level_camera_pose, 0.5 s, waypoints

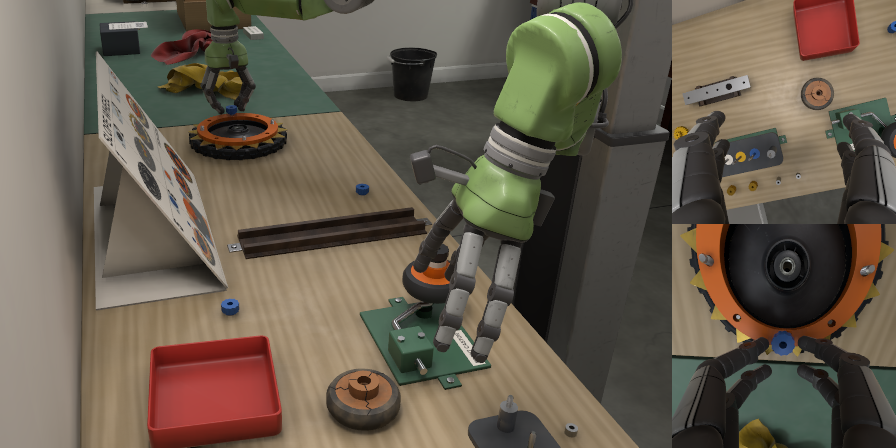R -239 562 1599, 1 100 0, -93 1 -37, 31, tips 18 -24 147, 18 24 147, -18 23 146, -18 -23 147. L 118 407 591, -31 95 -8, -2 8 100, 126, tips 18 74 147, 18 -74 147, -18 -74 147, -18 74 147. Base. Camera 1438, 1 48 88, 100 -1 0
R440640650501600500407501463031t500500500i500500500m500500500r500500500 L530602398469595492498508600126t500500500i500500500m500500500r500500500 B500500500

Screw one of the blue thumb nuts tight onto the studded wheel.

R438640646501600500482500402031
